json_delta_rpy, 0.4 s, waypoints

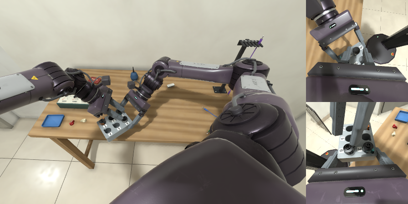R 453 -197 917, 4 80 -60, 100 -8 -4, 100. L 442 -180 981, -42 -42 -80, -73 69 2, 34. Camera 113 -55 1452, 47 -43 -77, -68 -74 0

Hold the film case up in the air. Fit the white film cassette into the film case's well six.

{"right": {"position": {"x": 10.8, "y": -31.3, "z": -3.7}, "rotation": {"roll": 0.1, "pitch": -0.5, "yaw": -5.2}, "grip": 0.81}, "left": {"position": {"x": 12.6, "y": 12.9, "z": 47.6}, "grip": 0.51}}
